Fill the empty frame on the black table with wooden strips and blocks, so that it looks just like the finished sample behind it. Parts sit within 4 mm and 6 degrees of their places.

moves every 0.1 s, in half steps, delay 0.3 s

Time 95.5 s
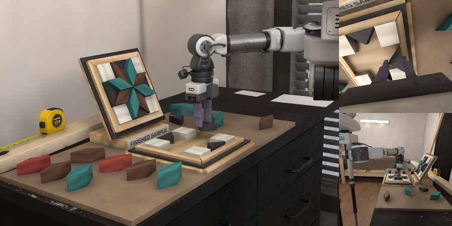C515 R522596582500600500559500581036e609539603

R500518500501502503500
R500534500
R501532503501500503500
R502522505
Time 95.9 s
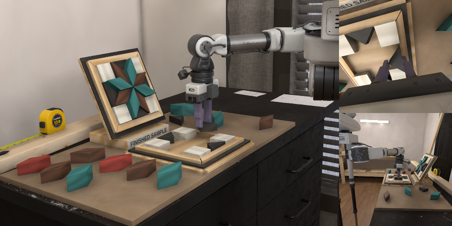C515 R522598582500600500559500581036e610540603

R503514503
R502510501
R500506500
hold
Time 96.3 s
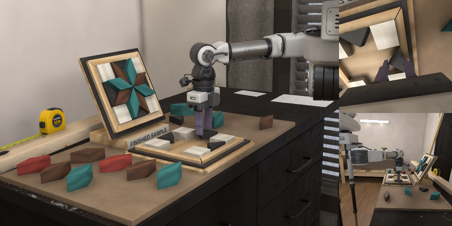C515 R522603583499600501559500581036e611542603

hold
R500502500500500500515
hold
hold
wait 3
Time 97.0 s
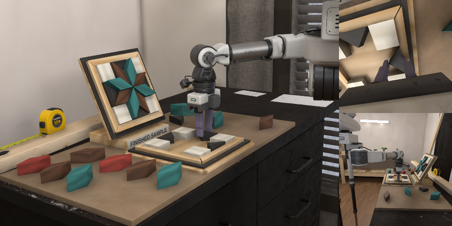C515 R523604583498600501559500581037e611543603

R498490506500502500500
R495472513500506500500
R489462532498512499500
R480462561498514499500
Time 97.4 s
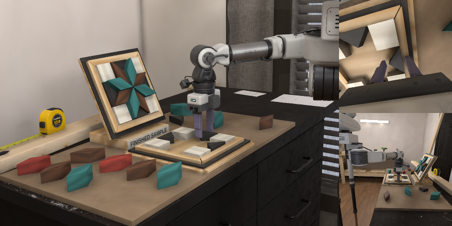C515 R522603583498600501559500581051e611542603

R472470584500514500500
R470478591500514500500
R469484593501512498500
R468488595501510498500
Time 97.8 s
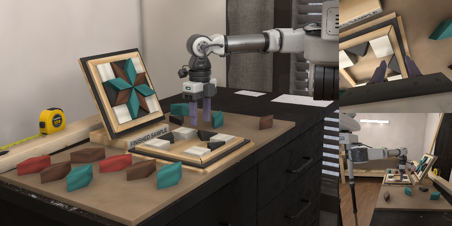C515 R519596595499600500567501575051e609539603

R468494595502510501500
R468498595502512501500
R468504595502512501500
R468510595501514498500
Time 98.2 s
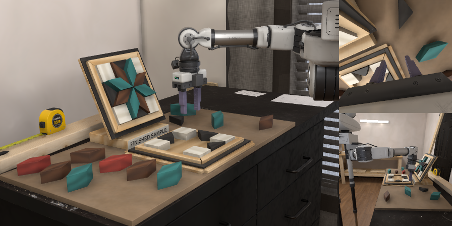C515 R512593615499600499573501568051e601539604

R474518580501514498500
R480526555502514501500
R489524530502510501500
R497512514502506501500
